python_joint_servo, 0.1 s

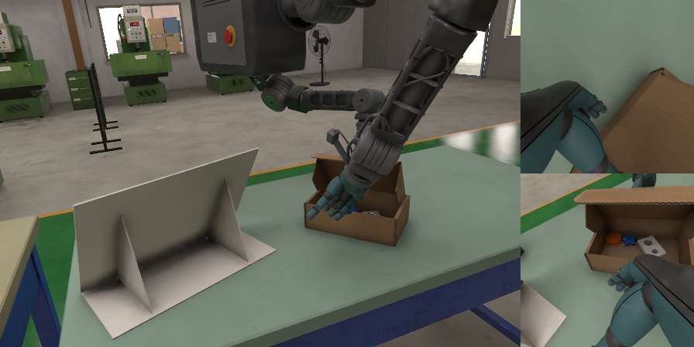R joints -5 104 -95 131 -133 -17 -155, -25 -300 134, -51 40 -76, 83 46 -31, 96, tips 15 -12 123, 21 106 124, 4 107 125, -12 107 122. L joints 34 1 -79 89 47 -88 92, 236 -170 110, -73 -22 -64, -65 -7 76, 96, tips 15 12 123, 21 -105 125, 4 -106 126, -12 -107 122. Torso joints 506. Base. Camera -525 -903 521, 47 81 -35, 85 -52 -7
right.servo_j([-0.086, 1.819, -1.650, 2.287, -2.322, -0.288, -2.714])
right.gripper.move(0.096)
right.move_thumb(0.015, -0.012, 0.123)
right.move_index(0.021, 0.106, 0.124)
right.move_middle(0.004, 0.107, 0.125)
right.move_ring(-0.012, 0.107, 0.122)
left.servo_j([0.602, 0.020, -1.385, 1.545, 0.816, -1.537, 1.600])
left.gripper.move(0.096)
left.move_thumb(0.015, 0.012, 0.123)
left.move_index(0.021, -0.105, 0.125)
left.move_middle(0.004, -0.106, 0.126)
left.move_ring(-0.012, -0.107, 0.122)
torso.move(0.506)
base.move(0.000, 0.000, 0.000)

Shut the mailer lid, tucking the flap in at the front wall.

right.servo_j([-0.085, 1.818, -1.651, 2.287, -2.321, -0.287, -2.715])
right.move_index(0.021, 0.107, 0.124)
right.move_middle(0.004, 0.106, 0.125)
right.move_ring(-0.012, 0.107, 0.121)
left.servo_j([0.586, -0.002, -1.409, 1.521, 0.801, -1.530, 1.603])
left.move_thumb(0.015, 0.013, 0.123)
left.move_index(0.021, -0.106, 0.125)
left.move_middle(0.004, -0.106, 0.125)
left.move_ring(-0.012, -0.108, 0.121)
